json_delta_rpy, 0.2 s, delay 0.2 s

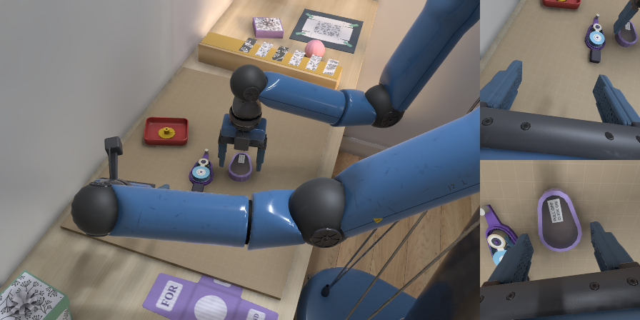R 474 -127 868, 0 0 -100, -100 4 0, 76. L 665 69 959, -3 -77 -64, -100 4 0, 94. Base. Camera 478 656 1629, 0 -72 -69, -99 -7 7

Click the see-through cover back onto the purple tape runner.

{"right": {"position": {"x": 0.2, "y": 0.4, "z": -9.3}}}
